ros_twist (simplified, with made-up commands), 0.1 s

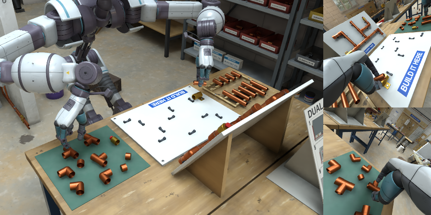R 660 -457 870, 0 0 -100, 16 -99 -1, 20, tips 21 30 153, 22 87 155, 9 55 93. L 669 199 892, -1 -10 -100, -84 54 -5, 6, tips 22 -40 153, 24 -76 154, 9 -56 79. Base. Camera 1481 -783 1607, -61 55 -57, 65 76 4

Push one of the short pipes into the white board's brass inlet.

right_twist: {linear: {x: 0.000, y: 0.000, z: 0.000}, angular: {x: 0.00, y: 0.00, z: 0.00}}
right_gripper: {position: 0.020}
right_thumb: {thumb_x: 0.000, thumb_y: 0.000, thumb_z: 0.000}
right_index: {index_x: 0.000, index_y: 0.000, index_z: 0.000}
right_middle: {middle_x: 0.000, middle_y: 0.000, middle_z: 0.000}
left_twist: {linear: {x: 0.012, y: -0.089, z: -0.008}, angular: {x: -0.07, y: 0.11, z: 0.66}}
left_gripper: {position: 0.000}
left_thumb: {thumb_x: 0.000, thumb_y: 0.000, thumb_z: 0.000}
left_index: {index_x: 0.000, index_y: 0.000, index_z: 0.000}
left_middle: {middle_x: 0.000, middle_y: 0.000, middle_z: 0.000}
cmd_vel: {linear: {x: 0.000, y: 0.000}, angular: {z: 0.00}}
